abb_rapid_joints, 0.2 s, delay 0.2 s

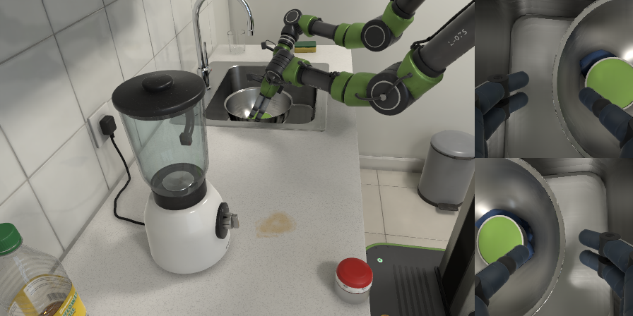R joints 32 26 67 50 -98 52, 639 -427 161, 44 7 -90, 3 -100 -7, 50, tips 0 -34 146, 12 33 146, -12 33 146. L joints -34 29 63 32 -50 102, 640 -179 159, 44 -7 -90, -4 -100 6, 50, tips 0 34 145, 12 -33 146, -12 -33 146. Torso joints 696. Camera 422 945 784, 21 -78 -58, -97 -21 -7
T_ROB_R: MoveAbsJ [32.4,26.2,66.8,50.0,-97.8,52.0], vmax, fine, tool0;
T_ROB_R: g_MoveTo 50.0;
T_ROB_R: Set_thumb [0.0,-34.0,145.5];
T_ROB_R: Set_index [11.5,32.9,146.3];
T_ROB_R: Set_middle [-11.5,33.4,146.4];
T_ROB_L: MoveAbsJ [-33.9,28.7,62.5,31.7,-50.4,101.6], vmax, fine, tool0;
T_ROB_L: g_MoveTo 50.0;
T_ROB_L: Set_thumb [0.0,34.0,145.0];
T_ROB_L: Set_index [11.5,-32.8,146.4];
T_ROB_L: Set_middle [-11.5,-33.5,146.3];
Set_torso [696.3];

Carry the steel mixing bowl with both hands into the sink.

T_ROB_R: MoveAbsJ [33.0,20.7,88.8,53.1,-108.7,65.0], vmax, fine, tool0;
T_ROB_R: g_MoveTo 50.6;
T_ROB_R: Set_thumb [0.0,-34.4,145.1];
T_ROB_R: Set_index [11.5,32.5,146.1];
T_ROB_R: Set_middle [-11.5,33.1,146.4];
T_ROB_L: MoveAbsJ [-33.5,22.6,85.6,26.5,-65.7,111.2], vmax, fine, tool0;
T_ROB_L: g_MoveTo 50.3;
T_ROB_L: Set_thumb [0.0,33.9,145.0];
T_ROB_L: Set_index [11.5,-33.4,146.3];
T_ROB_L: Set_middle [-11.5,-33.4,146.4];
